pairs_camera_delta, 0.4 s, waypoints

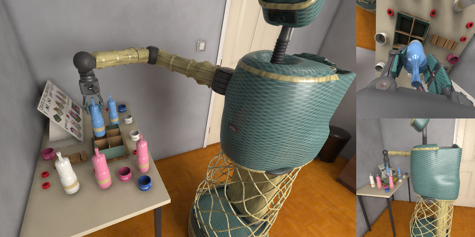R -419 -51 920, -5 85 53, -91 18 -37, 50. Base. Camera 737, 5 -84 -54

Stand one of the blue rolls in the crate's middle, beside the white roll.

position x=-4 y=+46 z=+30 rotation rx=-0.1 ry=+0.0 rz=+0.0 grip=-10 | base forward=+0 left=+0 turn_left=+0.0
